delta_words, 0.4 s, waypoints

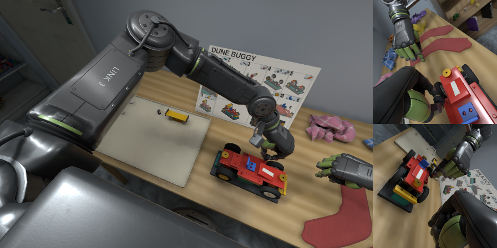R 427 518 165, -11 95 29, -81 -26 53, 0, tips 21 44 80, 17 48 125, 6 43 75, -10 40 66, -22 39 60. L 270 498 222, -2 100 -3, -92 -1 40, 1, tips 15 -36 124, 16 -59 125, 6 -45 62, -10 -42 56, -22 -42 51. Base. Head 22 55. Camera 625, 0 82 58, 100 0 0

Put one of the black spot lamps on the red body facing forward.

R right 0t500499499i500500500m500500500r500500500l500500500 L down 11 near 1 tipaway 0 close 1t501493498i501507498m500500500r499500501l500500500 B500500500
